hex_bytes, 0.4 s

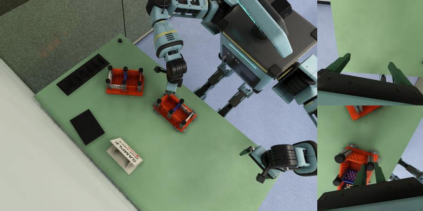R 135 934 496, 0 100 0, 22 0 98, 23. L 477 876 119, 0 100 0, -62 0 78, 110. Base. Camera 1028, 7 91 40, 100 -8 0

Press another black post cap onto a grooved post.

800800800800800800A6F800800800800800800000800800800
